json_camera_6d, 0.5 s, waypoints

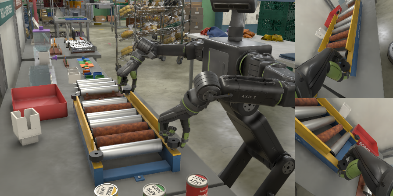R -95 -37 1448, 1 94 33, -88 16 -44, 24, tips 15 19 124, 15 73 125, 6 44 74, -10 41 66, -22 39 60. L 81 132 945, 0 95 32, 80 19 -56, 24, tips 15 -20 124, 15 -74 125, 6 -44 74, -10 -40 66, -21 -39 60. Base. Camera 1457, 0 -95 -32
{"right": {"position": [-0.095, -0.037, 1.448], "rotation": [0.466, 0.285, -0.837, -0.885, 0.161, -0.438], "gripper": 0.024, "thumb": [0.015, 0.019, 0.124], "index": [0.015, 0.073, 0.125], "middle": [0.006, 0.044, 0.074], "ring": [-0.010, 0.041, 0.066], "little": [-0.022, 0.039, 0.060]}, "left": {"position": [0.081, 0.132, 0.945], "rotation": [0.596, -0.251, 0.763, 0.803, 0.192, -0.565], "gripper": 0.024, "thumb": [0.015, -0.020, 0.124], "index": [0.015, -0.074, 0.125], "middle": [0.006, -0.044, 0.074], "ring": [-0.010, -0.040, 0.066], "little": [-0.021, -0.039, 0.060]}, "base": [0.000, 0.000, 0.000]}

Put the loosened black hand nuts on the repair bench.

{"right": {"position": [-0.095, -0.037, 1.448], "rotation": [0.466, 0.285, -0.837, -0.885, 0.162, -0.437], "gripper": 0.005, "thumb": [0.016, 0.035, 0.121], "index": [0.016, 0.057, 0.122], "middle": [0.006, 0.044, 0.071], "ring": [-0.010, 0.041, 0.063], "little": [-0.021, 0.039, 0.057]}, "left": {"position": [0.081, 0.132, 0.945], "rotation": [0.596, -0.250, 0.763, 0.803, 0.193, -0.564], "gripper": 0.004, "thumb": [0.016, -0.035, 0.122], "index": [0.017, -0.057, 0.122], "middle": [0.006, -0.044, 0.071], "ring": [-0.010, -0.040, 0.063], "little": [-0.021, -0.039, 0.058]}, "base": [0.000, 0.000, 0.000]}
